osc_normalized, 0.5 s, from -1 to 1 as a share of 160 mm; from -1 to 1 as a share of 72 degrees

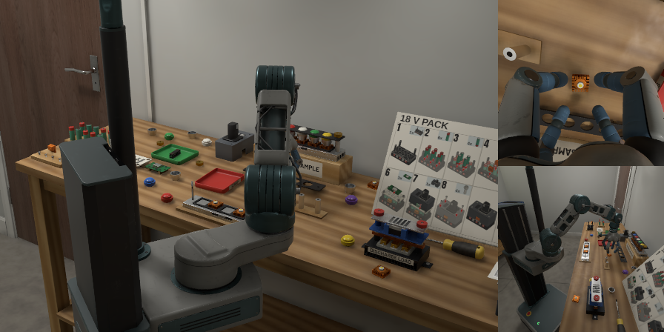R 462 404 57, 0 0 -100, 2 100 0, 60, tips 0 -39 158, 40 0 157, 0 40 158, -40 0 157. Base. Camera -407 -1153 875, 41 82 -40, 89 -45 0

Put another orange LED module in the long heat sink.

[-0.003, -0.010, -0.211, -0.001, 0.000, -0.026, 0.31, 0.000, 0.010, -0.003, -0.016, 0.000, 0.004, 0.000, -0.016, -0.004, 0.016, 0.000, 0.004, 0.000, 0.000, 0.000]
